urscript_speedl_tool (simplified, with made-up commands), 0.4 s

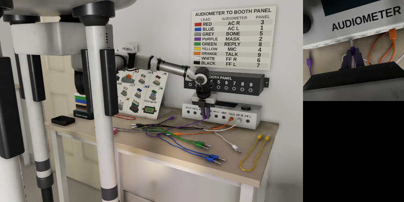R 267 389 1174, 19 94 30, 85 -1 -52, 12. Base. Camera 438, 0 26 97, 100 1 0

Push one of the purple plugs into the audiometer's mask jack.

speedl(in_tool([0.020, 0.000, 0.008, 0.00, 0.00, 0.00]), a=5)
rq_move(254)
set_base([0.000, 0.000, 0.000])
